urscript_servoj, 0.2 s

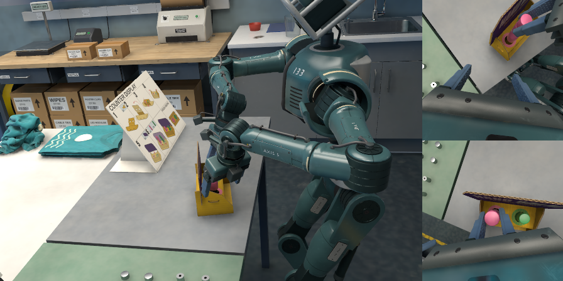R joints 90 -6 -92 95 65 -83 80, 400 158 143, 39 18 -90, 39 -92 -1, 29. L joints 121 91 -119 128 101 -68 -21, 366 296 165, 24 -38 -89, -84 -55 1, 90. Torso joints 425. Base. Camera 309 1268 781, 7 -89 -44, -100 -3 -9
servoj([1.5723, -0.1055, -1.6018, 1.6556, 1.1367, -1.4439, 1.3950]) # right
rq_move(188) # right
servoj([2.1196, 1.5899, -2.0750, 2.2326, 1.7616, -1.1804, -0.3734]) # left
rq_move(45) # left
set_torso([0.425])
set_base([0.000, 0.000, 0.0000])

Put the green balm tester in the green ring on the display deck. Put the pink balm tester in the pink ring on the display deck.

servoj([1.5618, -0.1048, -1.6117, 1.6526, 1.1256, -1.4356, 1.3955]) # right
rq_move(197) # right
